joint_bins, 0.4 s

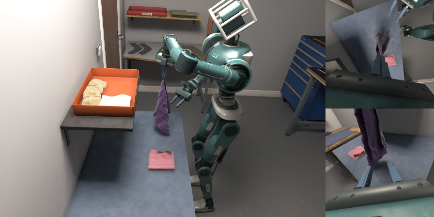R joints -15 44 -45 128 -10 -20 -151, 305 -51 150, 64 67 -38, 73 -69 0, 43. L joints 113 24 -94 107 -73 91 144, 395 52 413, 8 4 -100, -88 47 -5, 2. Torso joints 491. Base. Camera 463 1308 1028, -5 -83 -56, -100 2 6

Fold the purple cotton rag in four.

115 96 130 123 104 116 126 101 128 128 128 128 128 128 128 0 128 128 128 128
